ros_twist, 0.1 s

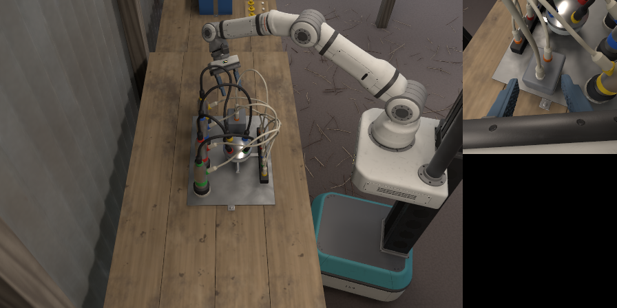R 660 -18 984, -47 53 -71, 75 66 0, 57. Base. Camera 332 1122 2057, 18 -61 -77, -96 -28 0

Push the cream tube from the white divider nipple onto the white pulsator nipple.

twist: {linear: {x: 0.024, y: -0.029, z: 0.069}, angular: {x: 0.00, y: 0.00, z: 0.00}}
gripper: {position: 0.080}
cmd_vel: {linear: {x: 0.000, y: 0.000}, angular: {z: 0.00}}
